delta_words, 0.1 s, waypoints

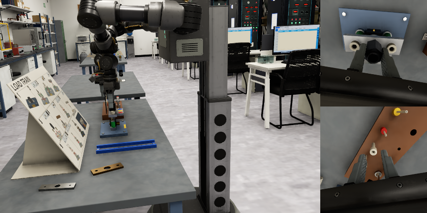R -348 368 1751, 0 100 0, 58 0 82, 30. L -254 349 1410, -2 100 0, -1 0 100, 30. Base. Camera 1242, -1 25 97, 100 5 0

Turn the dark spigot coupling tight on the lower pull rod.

R right 1 up 1 near 1 L right 1 up 1 near 1 cw 31 close 30 B500500499
